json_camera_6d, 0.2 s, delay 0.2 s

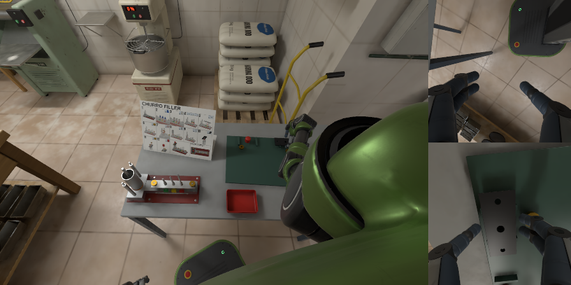R 445 -12 1075, 0 61 79, -7 79 -61, 65, tips 0 -42 145, 12 41 147, -12 41 146. L -242 553 636, -11 36 93, 38 88 -29, 70, tips 0 44 145, 12 -43 147, -12 -43 147. Base. Head -28 54. Camera 1731, 0 -58 -81
{"right": {"position": [0.445, -0.012, 1.075], "rotation": [0.998, 0.055, -0.040, -0.068, 0.792, -0.607], "gripper": 0.065, "thumb": [0.000, -0.042, 0.145], "index": [0.012, 0.041, 0.147], "middle": [-0.012, 0.041, 0.146]}, "left": {"position": [-0.242, 0.553, 0.636], "rotation": [0.917, -0.325, 0.233, 0.384, 0.876, -0.291], "gripper": 0.070, "thumb": [0.000, 0.044, 0.145], "index": [0.012, -0.043, 0.147], "middle": [-0.012, -0.043, 0.147]}, "base": [0.000, 0.000, 0.000], "head": [-0.487, 0.949]}

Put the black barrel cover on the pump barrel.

{"right": {"position": [0.445, -0.007, 1.081], "rotation": [0.998, 0.054, -0.041, -0.067, 0.793, -0.606], "gripper": 0.063, "thumb": [0.000, -0.039, 0.145], "index": [0.012, 0.039, 0.147], "middle": [-0.012, 0.039, 0.146]}, "left": {"position": [-0.242, 0.553, 0.636], "rotation": [0.917, -0.326, 0.231, 0.385, 0.876, -0.291], "gripper": 0.070, "thumb": [0.000, 0.044, 0.145], "index": [0.012, -0.043, 0.147], "middle": [-0.012, -0.043, 0.147]}, "base": [0.000, 0.000, 0.000], "head": [-0.487, 0.949]}
